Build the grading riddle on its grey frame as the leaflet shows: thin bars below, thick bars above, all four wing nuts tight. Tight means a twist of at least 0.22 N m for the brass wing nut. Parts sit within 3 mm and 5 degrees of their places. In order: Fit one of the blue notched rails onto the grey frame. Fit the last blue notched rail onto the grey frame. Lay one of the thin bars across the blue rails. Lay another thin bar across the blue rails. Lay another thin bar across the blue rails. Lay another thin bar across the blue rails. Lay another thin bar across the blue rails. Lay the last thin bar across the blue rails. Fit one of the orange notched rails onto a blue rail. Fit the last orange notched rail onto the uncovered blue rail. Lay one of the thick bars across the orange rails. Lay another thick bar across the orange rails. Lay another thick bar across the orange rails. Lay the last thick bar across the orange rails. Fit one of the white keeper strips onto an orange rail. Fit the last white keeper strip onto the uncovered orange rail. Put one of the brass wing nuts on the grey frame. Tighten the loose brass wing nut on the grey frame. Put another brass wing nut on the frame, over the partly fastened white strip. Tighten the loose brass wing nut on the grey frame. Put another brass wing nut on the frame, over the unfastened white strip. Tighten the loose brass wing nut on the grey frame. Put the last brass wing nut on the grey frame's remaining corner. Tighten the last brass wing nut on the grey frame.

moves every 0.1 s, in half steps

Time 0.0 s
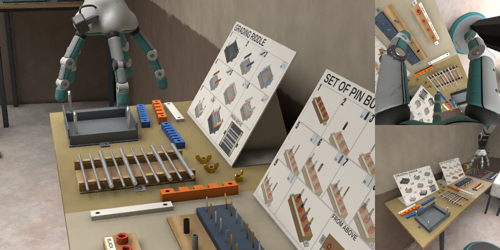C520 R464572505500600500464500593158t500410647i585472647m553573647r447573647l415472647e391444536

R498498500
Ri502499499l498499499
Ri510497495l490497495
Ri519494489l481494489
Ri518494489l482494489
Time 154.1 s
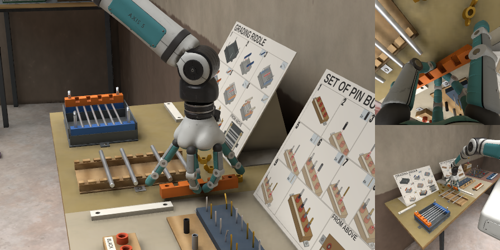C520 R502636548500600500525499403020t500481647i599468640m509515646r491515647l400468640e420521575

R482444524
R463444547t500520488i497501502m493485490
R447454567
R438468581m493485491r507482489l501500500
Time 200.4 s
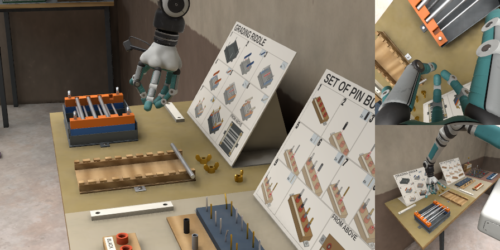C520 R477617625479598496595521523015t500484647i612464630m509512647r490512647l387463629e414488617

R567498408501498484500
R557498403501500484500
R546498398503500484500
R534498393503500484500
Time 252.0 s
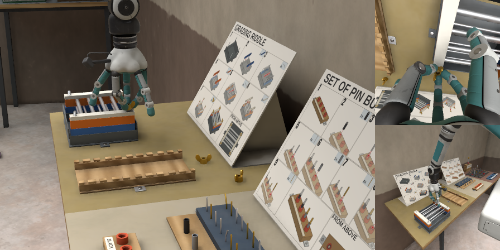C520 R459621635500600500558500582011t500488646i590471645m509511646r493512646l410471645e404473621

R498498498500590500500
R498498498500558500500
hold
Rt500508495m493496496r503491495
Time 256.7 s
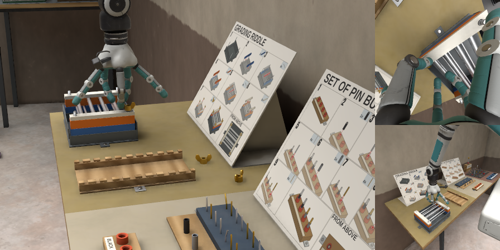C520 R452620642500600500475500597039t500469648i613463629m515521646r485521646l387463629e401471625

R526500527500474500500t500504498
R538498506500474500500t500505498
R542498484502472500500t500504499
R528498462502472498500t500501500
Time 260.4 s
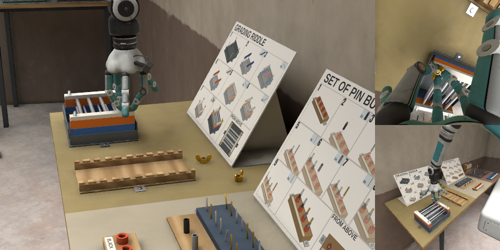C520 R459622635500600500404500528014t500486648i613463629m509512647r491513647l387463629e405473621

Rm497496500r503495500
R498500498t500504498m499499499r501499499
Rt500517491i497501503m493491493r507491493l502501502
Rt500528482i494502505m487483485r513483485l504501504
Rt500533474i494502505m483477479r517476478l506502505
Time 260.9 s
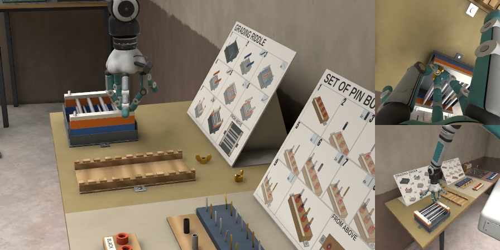C520 R459622635500600500404500528010t500488647i610464632m508511646r492511647l389464630e405474621

Rt500532475i494502505l506502505
Ri494502505l506502505
R498498500500508500500i494502505r518477479l506502505
R498498500500542500500i494502504l506502504
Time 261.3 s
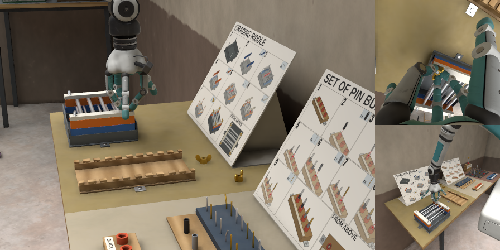C520 R459622635500600500405500530009t500489646i603466638m507510646r492511646l396466636e405474621

R498498500500578500500i495502504l506502504
R496498498500596500500t500531476i496502503r516476479l506502504
R496498498500602500500i496501502r515476479l507502504
R496498498500602500500i500500499l507502504
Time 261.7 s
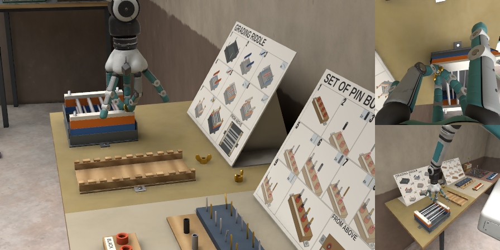C520 R459622635500600500442500581009t500489646i597469642m509509646r494512646l404469641e405474621

R496498498500602500500i500500499m481479479l506502503
R496498500500602500500i497501502r514475479l505502502
R498498500500602500500i494502504
R498498500502602500500
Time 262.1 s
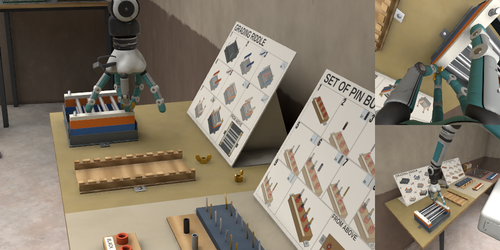C520 R459622635500600499513501599009t500489646i594469643m509510646r493511646l411471645e405474621

R498498500502602500500i498501501
R498496500500602500500
R498496500500600500500
R498498500500600498500
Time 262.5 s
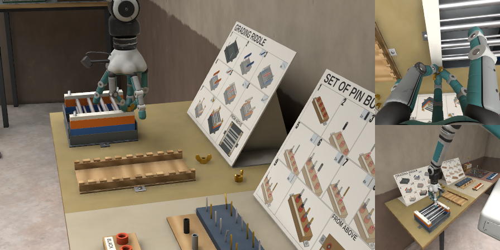C520 R458622635500600500577500564009t500489646i592470644m509510646r494511646l411471645e405474621

R500498500500596498500i499500500m481479480
R500496500500562500500
hold
Rt501530476i498501501m479480479r511473479
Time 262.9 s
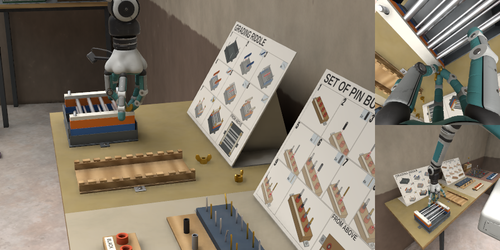C520 R458622635500600499597500524009t500489646i591471644m510509646r496513646l411471645e405474621

hold
R500496500502506498500
R500496500502536498500
R500496500500568500500t501530477m478481479r510472479
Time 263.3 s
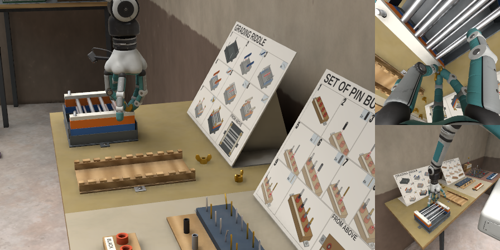C520 R458622635500600500599500514009t500489646i590471645m510509646r496512646l411471645e405474621

R500496500500584500500t501530477
R500496500500582498500t501530477m477481479
R500496500500554498500t502530477r508471479
Rt502530477m475482479
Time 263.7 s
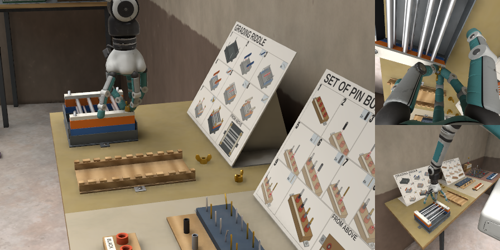C520 R458622635500600500593500463009t500489646i589471645m511508646r498513646l411471645e405474621

Rt502530477m475483479r506470479
Rt502530477r505469479
R502496500500506500500t502530477m474483479
R502496500500534498500t503530477
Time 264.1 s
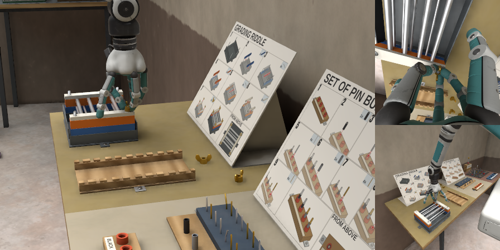C520 R458622635499600499592500460009t500489646i589471645m511508646r498513646l411471645e405474621

R500496500500564498500t503530477m474484479
R502496500500578498500t503530476r504468478
R500498498500576500500t503530476r503467478
R497496494500550500500t504529477m476486481r504466477
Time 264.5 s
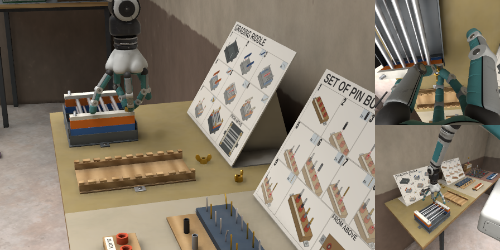C520 R459622635500600500563500422008t500489646i589471645m509507645r498514646l411471645e405474621

R496498496500522498500t504529477m476487481r503466477
Rt504530477
Rt504530477r502465477
Rt503523484m483487486r503472483
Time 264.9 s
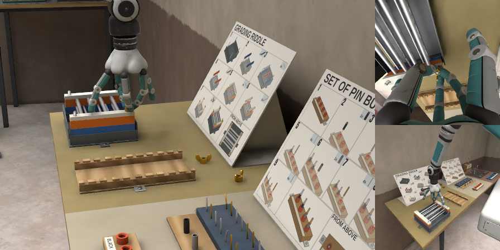C520 R459622635500600500556500417008t500489646i589471645m510507645r498514646l411471645e405474621

Rt501509495m493496496r502491495
Rt500500499m499500500r499500500
R498498496t500500499m499501500r499500500
Rt500500499m499501499r498500500
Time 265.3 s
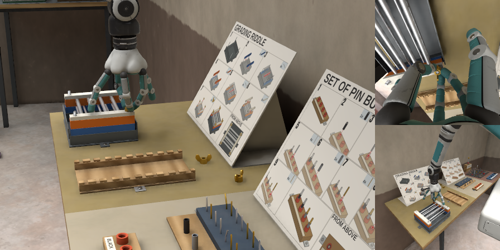C520 R458622635500600500555500416013t500486647i589471645m513508646r500516645l411471645e405473621

Rt500500499r497500500
Rt500498499i502499499m500503499r495502500l498499499
Rt500493500i509497495m501508500r491505501l491497496
Rt500491500i513495492m502511501r489507502l487496493
Rt500491500i515495490m501508501r488506502l487496492
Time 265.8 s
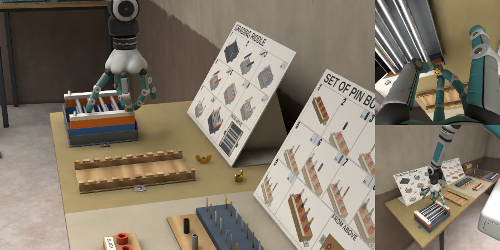C520 R459622635500600500555499416024t500480646i597469641m513514645r495520645l403469641e405474621

Rt500497500i512496491m500503501r489504502l487496491
Rt500501500i510497492r490500501l489496492
Ri507498494r494496500l492497494
Rr501495500
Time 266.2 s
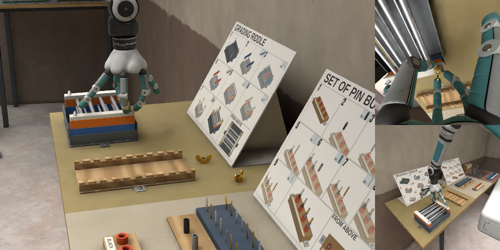C520 R458622635500600500555499416032t500478646i610464631m513518646r483522647l389464631e405473621

Rr504496500
Ri502499499l498500498
R498494498r504498499
R500482498
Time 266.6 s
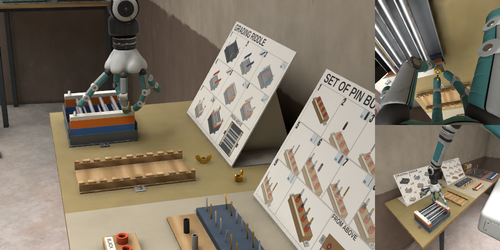C520 R458622635500600499555499416030t500478646i613463629m513517646r485520648l388464629e404473621

R502470498502496500500r504497498
R511464489500482500500r504496498
R522468476500464500500
R540484464500442500500r500499500
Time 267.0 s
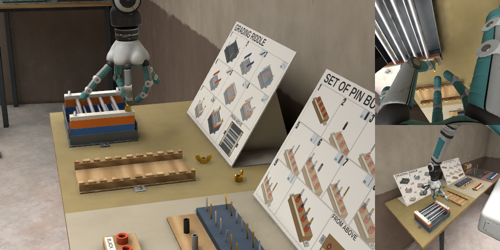C520 R461615633501600500566499424027t500478646i613463629m513517646r488517646l387464629e402470619

R550504455500426500500r499501500
R555516451500420502500
R555516449500420500500
R555514451500420498500
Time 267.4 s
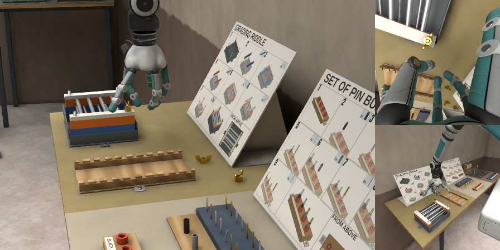C520 R473618623500600500596500471027t500478646i613463629m513517646r488518646l387464629e408476613

R553514451500420500500
R555514451498420500500
R555514451500420498500
R553514453500420498500
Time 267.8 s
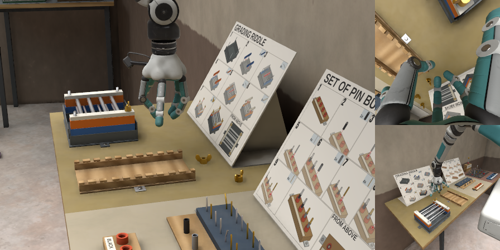C520 R483621614500600500597500522028t500478646i613463629m513517646r487518646l387464629e414485608

R553514451500420500500
R553514451498420500500
R555514451500420498500
R552514455500424498500
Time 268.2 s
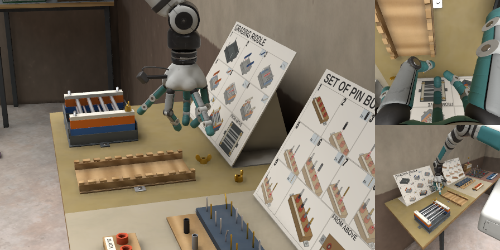C520 R495624604499600500568500573028t500478646i613463629m513517646r487518646l387464629e419495602

R548514458500430498500
R537522465498442498500
R527530474498458498500
R513530487500476500500
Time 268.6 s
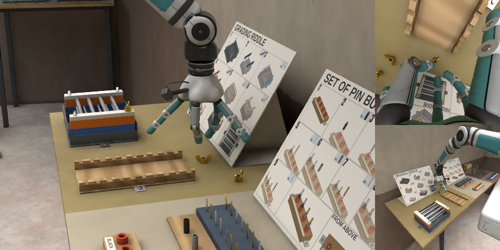C520 R505630595500600500525500597028t500478646i613463629m513517646r487518646l387464629e422507599

R504522496
R498510500
hold
hold
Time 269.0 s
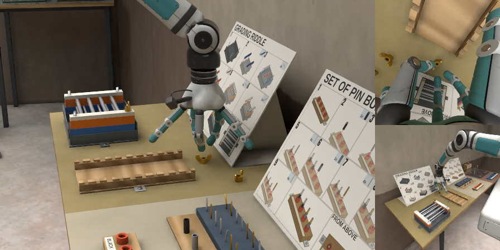C520 R506633594500600500521500598028t500478646i613463629m513517646r487518646l387464629e423511598

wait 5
R498498502
hold
hold
hold
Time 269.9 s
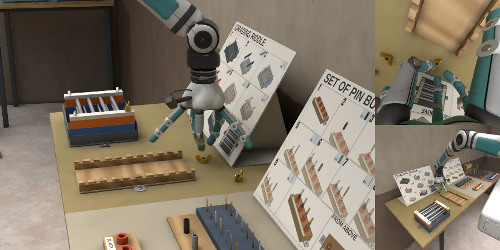C520 R506633595500600500521500598028t500478646i613463629m513517646r487518646l387464629e423511599

R498504498
R498510498500498498500
R498514498
R498516500
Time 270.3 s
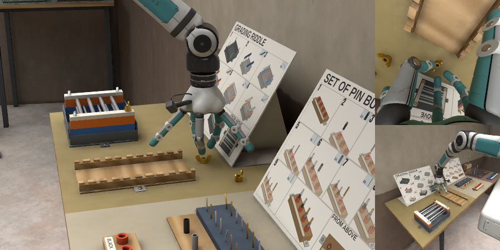C520 R506635594500600500520500598028t500478646i613463629m513517646r487518646l387464629e423512598

R498518500
R498518500
R498518500
R498520500
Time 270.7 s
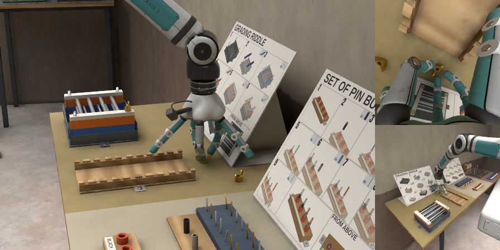C520 R506640594500600500520500598028t500478646i613463629m513517646r487518646l387464629e424516598

R498518500
R498512500
hold
R498500500
hold
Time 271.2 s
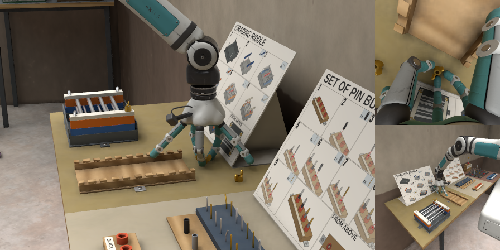C520 R506642594500600500520500598027t500478646i613463629m513517646r487518646l387464629e424518598

hold
Rt500503500m498498500r501498500
Rt500504500m497497500r502497500
Rt500504500m497497500
Rt500504500m497496500r502497500
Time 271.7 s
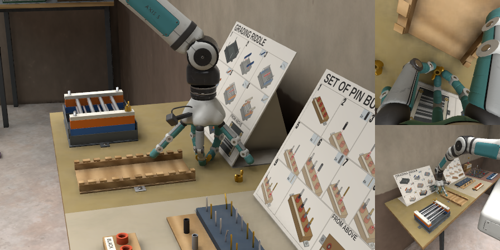C520 R506642594500600500520500598020t500482646i613463629m510514646r489515646l387464629e424518598

Rt500504500m497496500r502497500
Rt500504500m497496500r502497500
Rt500504500m497496500r502497500
Rt500499500m501500500r502497500
Rt500499500m500501500r503496501
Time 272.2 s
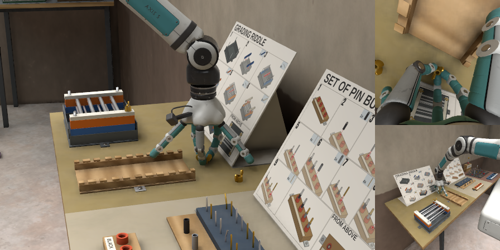C520 R506642594501600500520500598013t500485647i613463629m508511647r491512647l387464629e424518598

Rt500503498m498498498r501499499
Rt500508496i497501502m496494497r502497497l503501503
Rt500512494i494502505m494491495r503495495l505501505
Rt500509496i494502505m496494497r503496497l506502505
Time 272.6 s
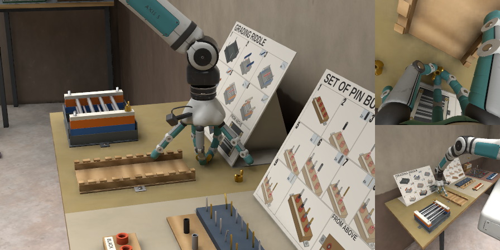C520 R506642594501600500520500598011t500486646i610464631m507511646r492511646l389464631e424518598

Ri494502505l506502505
R498494500i494502505r503495497l506502505
R498486500i494502505m496493496l506502505
R498470500i494502504l506502504
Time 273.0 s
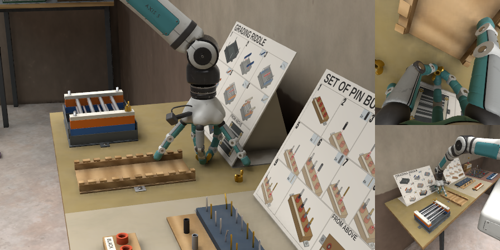C520 R506641594501600500520500598011t500487646i603466637m508511647r492511646l396466637e424517598

R496454500i494502504l506502504
R479442508i494502504l505501503
R448442521t500509495i493502504m495492495r504494496l506502503
R419450533
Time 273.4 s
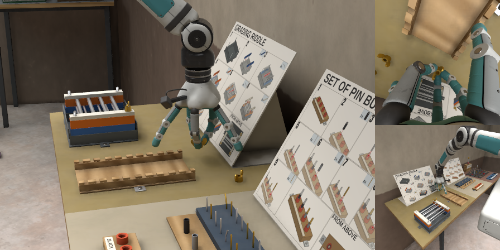C520 R501631596501600500520500598011t500487646i596469642m507511647r492511646l403469642e421504599

R400462539m495491495l505501502
R394470542t500510495i497501502r504493496l505502502
R392474542t500510494i497501501l504501502
R392474542m495491494
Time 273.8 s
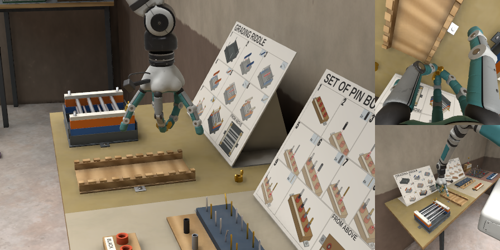C520 R480624605501600500520500598010t500487646i591470645m507511647r492511646l410471644e413483604

R392474542
R392474542
R394476540
R394474540
